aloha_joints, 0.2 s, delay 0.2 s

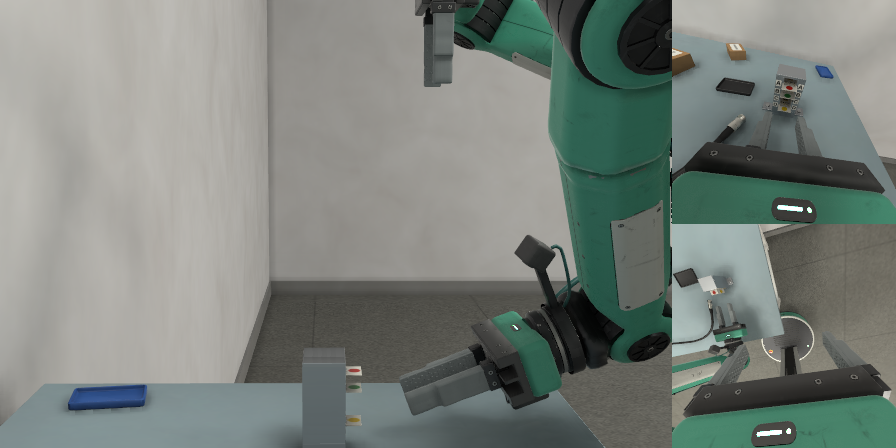R joints 116 24 -83 98 -64 103 -101, 499 -46 360, 0 0 -100, 0 -100 0, 110. L joints 106 26 -145 135 5 -94 -40, 534 179 59, 93 6 -36, 7 -100 0, 35. Torso joints 602. Camera 589 898 315, 3 -99 -14, -100 -3 0
[1.841, 0.450, -2.538, 2.362, 0.092, -1.647, -0.707, 0.32, 2.019, 0.416, -1.445, 1.707, -1.113, 1.804, -1.770, 1.00, 0.602]

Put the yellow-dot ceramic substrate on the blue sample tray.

[1.828, 0.462, -2.535, 2.351, 0.068, -1.639, -0.721, 0.29, 2.019, 0.415, -1.445, 1.706, -1.113, 1.805, -1.770, 1.00, 0.602]
